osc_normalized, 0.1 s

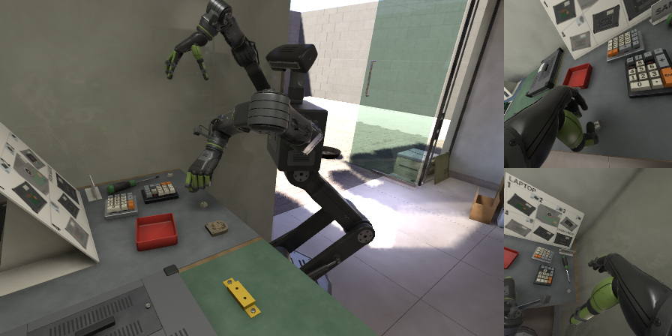R 425 114 400, 0 0 -100, 100 0 0, 96, tips 15 -12 123, 21 106 124, 4 106 125, -13 107 122, -28 104 102. L 385 271 56, -1 0 -100, -64 -77 1, 14, tips 18 -26 107, 18 -68 108, 7 -43 74, -10 -40 66, -21 -39 59. Base. Camera 331 1082 456, -13 -92 -37, -99 12 4

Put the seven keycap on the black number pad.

[0.000, 0.000, 0.000, 0.000, 0.000, 0.000, -1.00, 0.000, 0.000, 0.000, 0.000, 0.000, 0.000, 0.000, 0.000, 0.000, 0.000, 0.000, 0.000, 0.000, 0.000, 0.000, -0.016, 0.007, -0.026, -0.002, 0.001, -0.038, 0.71, 0.000, 0.000, 0.000, 0.000, 0.000, 0.000, 0.000, 0.000, 0.000, 0.000, 0.000, 0.000, 0.000, 0.000, 0.000, 0.000, 0.000, 0.000]
